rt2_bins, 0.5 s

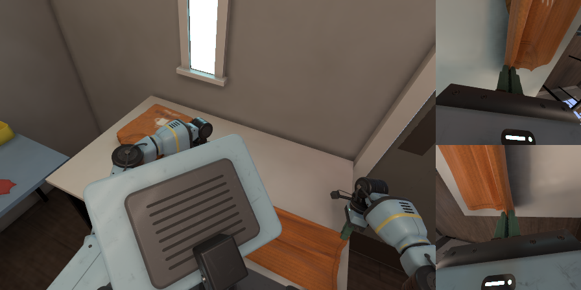R 563 -330 83, -37 0 -93, 93 1 -37, 4. L 576 295 83, -38 0 -93, -93 1 38, 3. Base. Camera 14 -27 887, 67 26 -70, 41 -91 5

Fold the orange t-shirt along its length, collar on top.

0 142 128 118 130 126 126 253 141 127 117 128 125 128 254 128 128 128
